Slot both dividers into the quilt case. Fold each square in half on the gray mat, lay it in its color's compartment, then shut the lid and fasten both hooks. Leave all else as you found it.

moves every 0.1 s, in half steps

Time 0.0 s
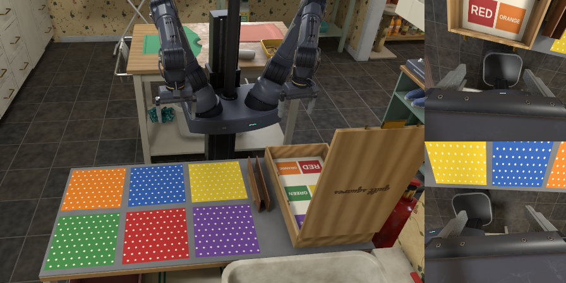C538 R472682512500600500403500476110e457609588 L582687531500600500403500476110e600610605

R501498503 L501498503
B504497497
B516491488
B529482477
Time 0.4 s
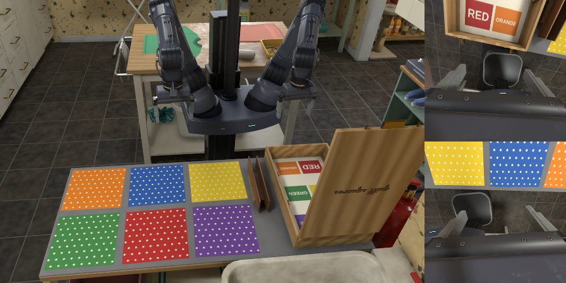C538 R468682510500600500402500479110e455609586 L579687527500600500402500479110e599610602

B539475469
L495502496 B543473466
B540476469
B530481476
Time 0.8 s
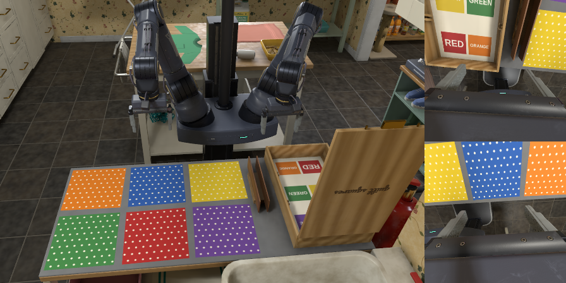C538 R450683495500600501401500488110e445609574 L562688501500600500401500488110e590610576

R502496507 B516490487
hold
hold
hold
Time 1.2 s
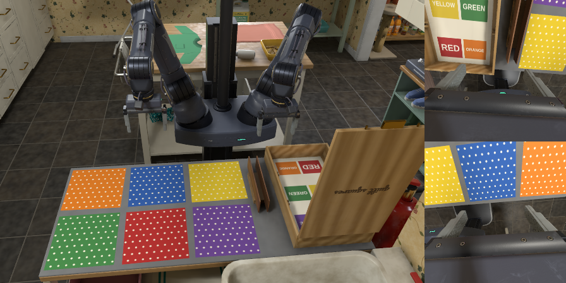C538 R448682495500600500401500489110e442609572 L560687500500600500401500489110e587609571

hold
hold
hold
hold
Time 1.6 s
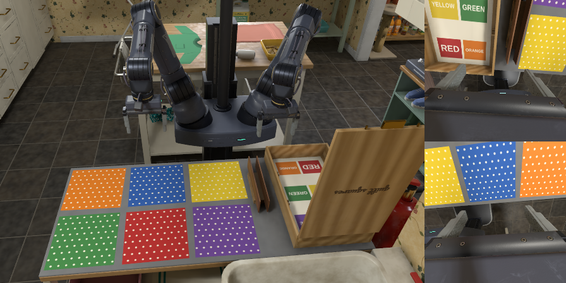C538 R448682494500600500401500489110e442609571 L560687499500600500401500489110e587610570

L499506497500500500494
L495514490500500500479
L491526479
L487532473500502500462
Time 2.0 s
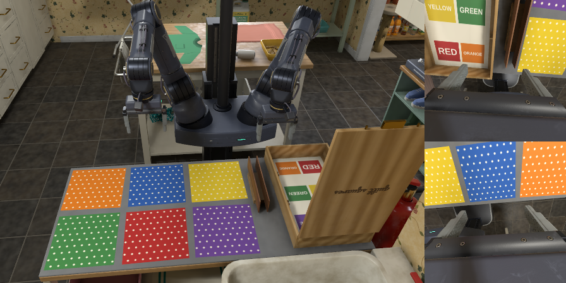C538 R448682494500600500401500489110e442609571 L558691496500600500401500489096e586610567

L484540468
L483544466500502500466
L481546465
L481544465497500501478
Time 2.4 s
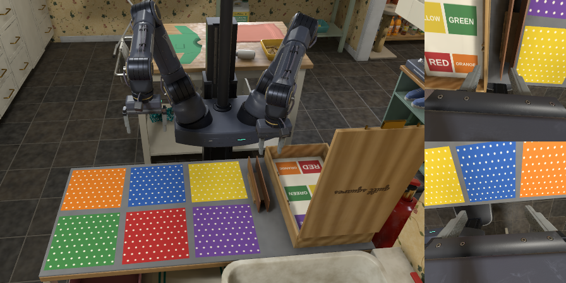C538 R448682494500600500401500489110e442609571 L554701488500600501400500490048e582613557

L483544466
L485542466498502499478
L487536472
L490534477
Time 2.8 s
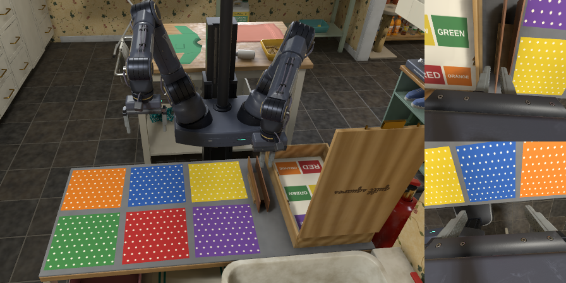C538 R448682494500600500401500489110e442609571 L551710481500600500400501491019e578618548

L492542482
L493550485
L495552492
L498550499
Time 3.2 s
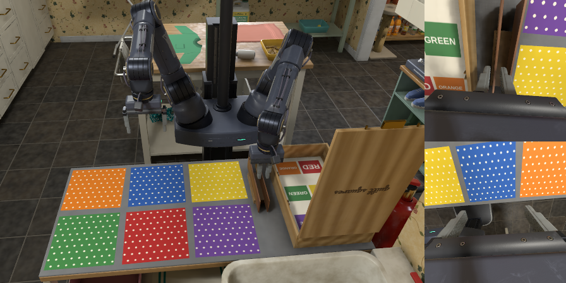C538 R448682494500600500401500489110e442609571 L550720478500600500400501491019e575622542

L501538503
L501524503
L499510502
hold
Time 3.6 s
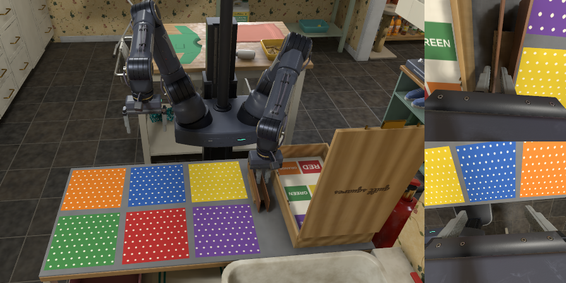C538 R448682494500600500401500489110e442609571 L550725478500600500400500491019e575624539

hold
hold
hold
L501498503
hold
hold
L501498503500500500482
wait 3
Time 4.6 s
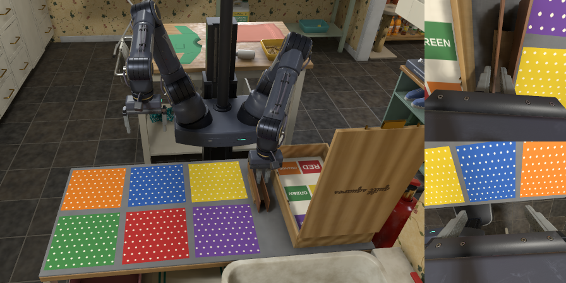C538 R448682494500600500401500489110e442609571 L550725478500600500400500491010e575624539

hold
hold
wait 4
L501488503
L501474503
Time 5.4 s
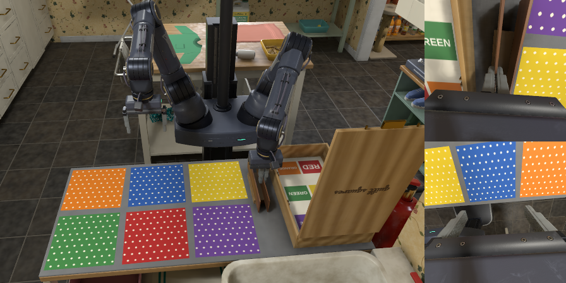C538 R448682494500600500401500489110e442609571 L550724478500600500400500491003e575623540

L501454503
L501442503
L502432501
L502428501
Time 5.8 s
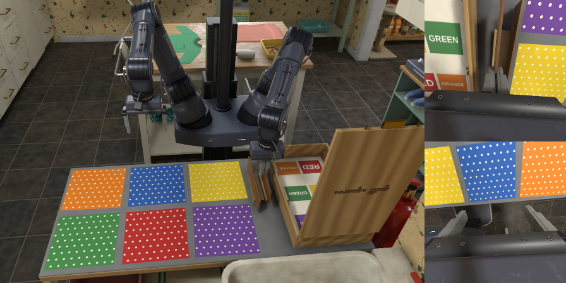C538 R448682494500600500401500489110e442609571 L550713478500600500400500491003e576620544

L510440497500506500500
L517458494500516500500
L528478487500524500500
L534492485500532500500
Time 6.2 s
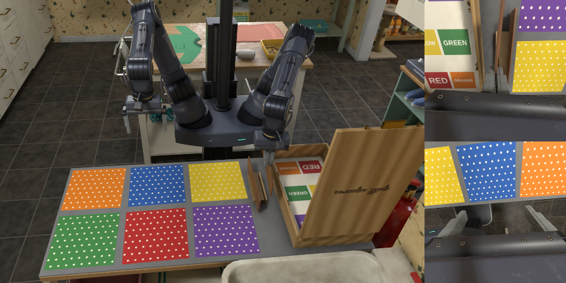C538 R448682494500600500401500489110e442609571 L552704477500600500400500499003e578619546

L536498484500536500500
L537498482500536500500
L538500480500534500500
L539500483500534500500
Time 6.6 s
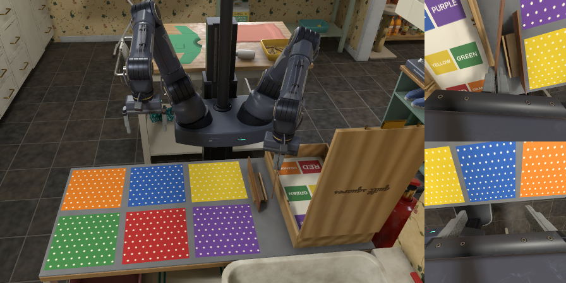C538 R448682494500600500401500489110e442609571 L561704472500600500404500527003e582621544

L539498483500534500500
L536498484500534500500
L536500484500534500500
L537500482498536499500
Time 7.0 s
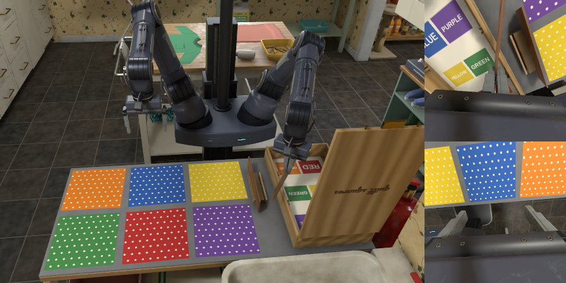C538 R448682494500600500401500489110e442609571 L568704468500600500414500550003e586624542

L537498482498536499500
L537498482500534500500
L539498483500534500500
L539500483500534500500
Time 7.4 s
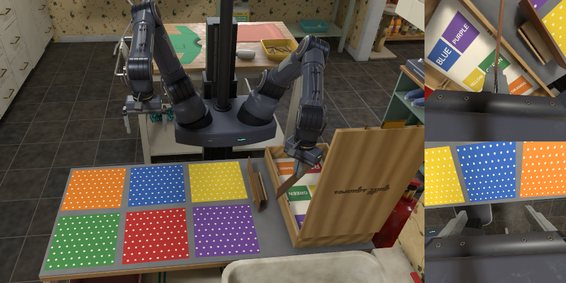C538 R448682494500600500401500489110e442609571 L575704465500600500428500569003e590627539

L536498484500534500500
L534498483500534500500
L537498482498534499500
L537500482498534499500
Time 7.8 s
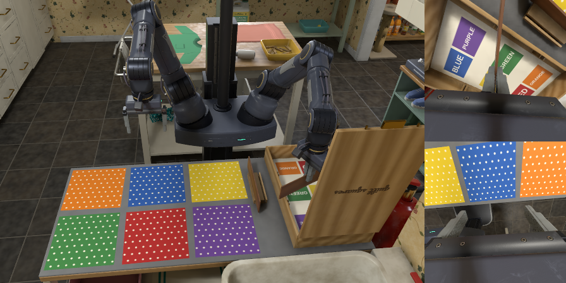C538 R448682494500600500401500489110e442609572 L584704460500600500450500587003e593630537

L537498482500536500500
L537498482500536500500
L534498485500536500500
L531500486500534500500
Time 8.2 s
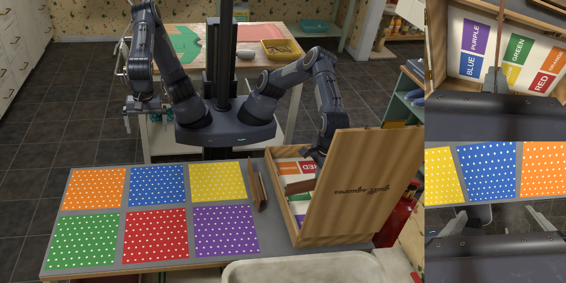C538 R448682494500600500401500489110e442609572 L592703456500600500475500597003e596635534

L526506488500526500500
L523510490498518499500
L515518495
L504518500500502500500
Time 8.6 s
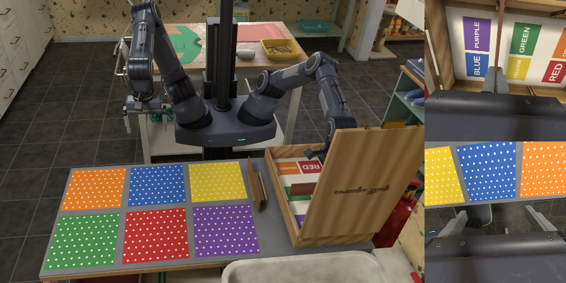C538 R448682494500600500401500489110e442609572 L596706454500600500489500599003e598638532

L501514503
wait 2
L499498502
hold
L497500501
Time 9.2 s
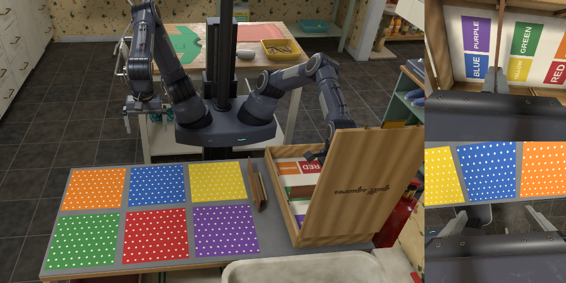C538 R448682494500600500401500489110e442609572 L596708453500600500489500599003e598639531

L495504502
L495506502
L497508501
L499510502
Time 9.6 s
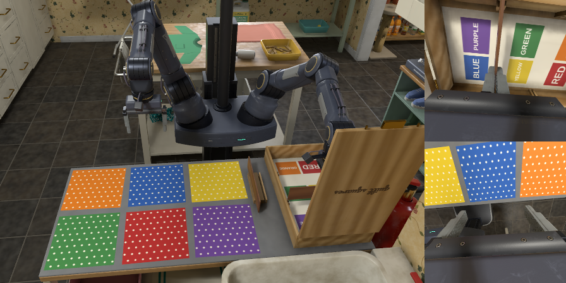C538 R448682494500600500401500489110e442609572 L596709453500600500489500599003e598639531

L501512503
L501510503
L501508503
L499508502
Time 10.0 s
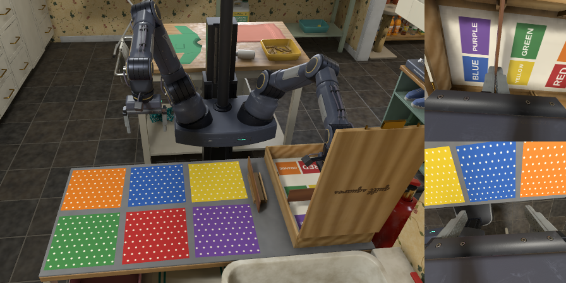C538 R448682494500600500401500489110e442609572 L596712453500600500489500599003e598640531

L499510502
L501510503
L501510503
L499510502
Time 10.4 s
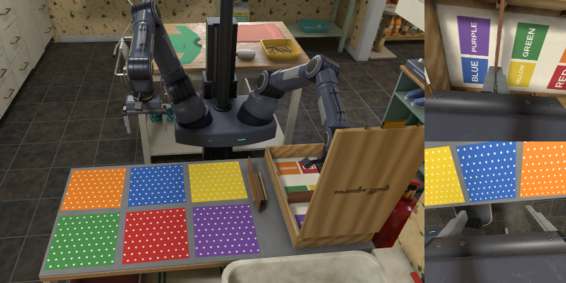C538 R448682494500600500401500489110e442609572 L596715453500600500489500599003e598640530

L499510502
L499508502
L501508503
L499510502
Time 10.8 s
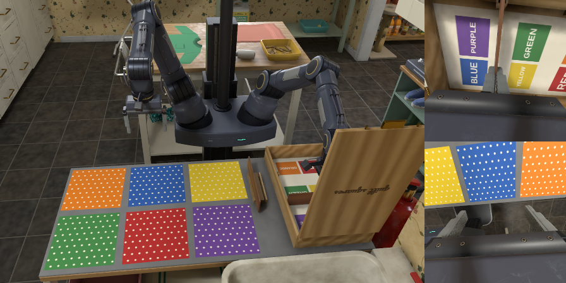C538 R448682494500600500401500489110e442609572 L596717453500600500489500599003e599641530

L499510502
L499510502
L501510503
L501510503
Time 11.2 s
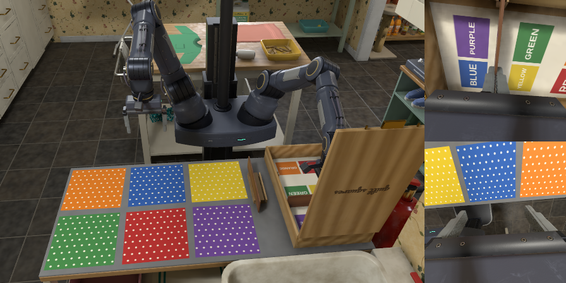C538 R448682494500600500401500489110e442609572 L596719453500600500489500599003e599641530

L501510503
L499510502
L499510502
L501508503
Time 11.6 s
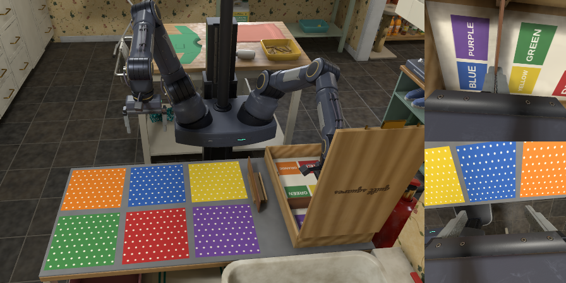C538 R448682494500600500401500489110e442609572 L596722453500600500489500599003e599642529

L501508503
L499508502
L499510502
L501508503
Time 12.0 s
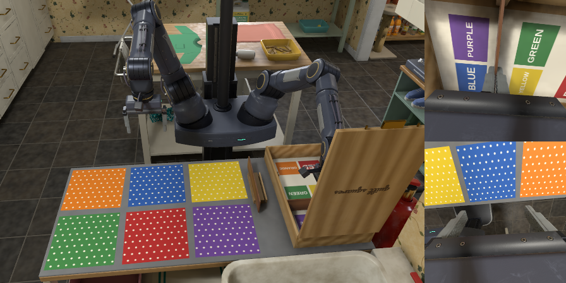C538 R448682494500600500401500489110e442609572 L596724453500600500489500599003e599643529

L501506503
L499504502
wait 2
L499502502500500500519
L499500502
hold
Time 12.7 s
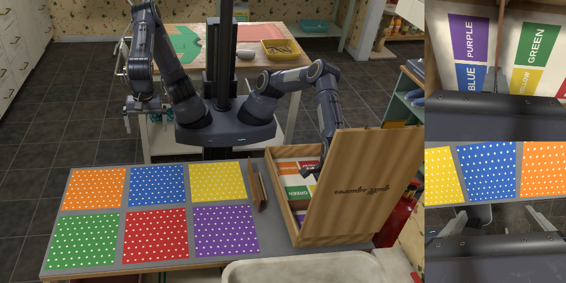C538 R448682494500600500401500489110e442609571 L596724453500600500489500599003e599643529

hold
hold
L501498503
hold
hold
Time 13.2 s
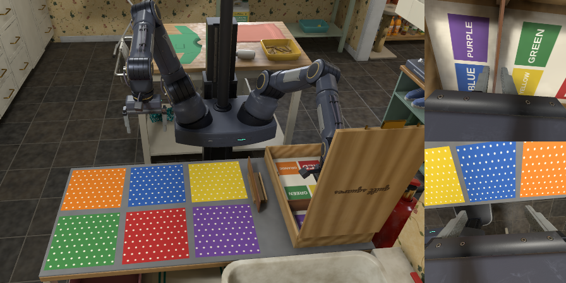C538 R448682494500600500401500489110e442609572 L596725453500600500489500599022e599643529

hold
L499486502
L499470502
L497450503
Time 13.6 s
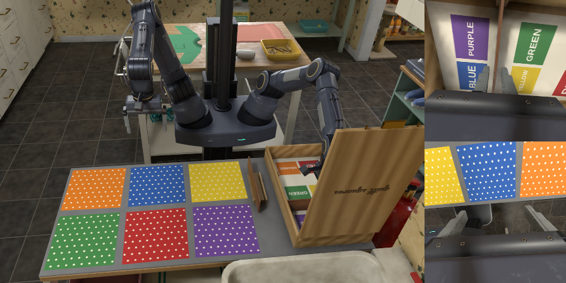C538 R448682494500600500401500489110e442609572 L596721454500600500489500599022e599642529

L494438504
L484446509500494500500
L471462515500486500500
L470480516500476500500
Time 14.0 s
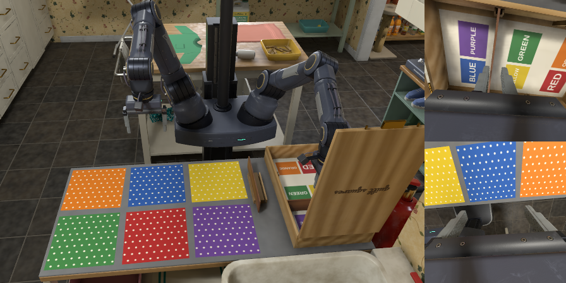C538 R448682494500600500401500489110e442609572 L592711455500600500484500599022e597638532

L473490515500468500500
L470498516500464500500
L461498519500464500500
L458498520500466500500
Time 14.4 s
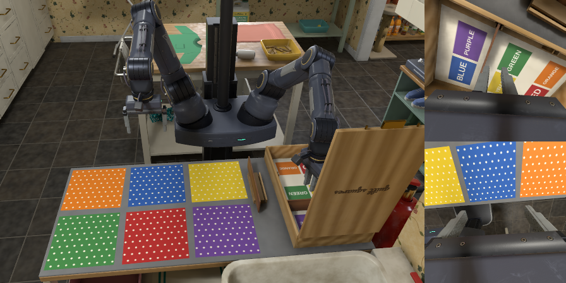C538 R448682494500600500401500489110e442609571 L584710459500600500457500590022e594633534

L458498520500466500500
L460500521500466500500
L460498521500466500500
L458498520500466500500
